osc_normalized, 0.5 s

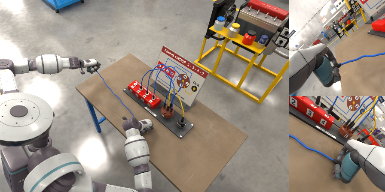R 672 -96 -1, 3 -8 -100, 99 -13 4, 3, tips 24 40 133, 27 73 135, 9 54 93. L 704 601 98, 23 10 -97, -97 -4 -24, 1, tips 24 -42 133, 27 -71 135, 9 -56 78. Base. Camera 173 -640 1369, 41 46 -79, 75 -66 0

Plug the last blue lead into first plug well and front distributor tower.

[0.000, 0.000, 0.000, 0.000, 0.000, 0.000, 0.99, 0.013, 0.070, -0.035, 0.015, -0.057, -0.039, 0.000, 0.000, -0.033, 0.000, 0.000, 0.000, 0.000, 0.000, 0.000, 1.00, 0.000, 0.000, 0.000, 0.000, 0.000, 0.000, 0.000, 0.000, 0.000, 0.000, 0.000, 0.000]
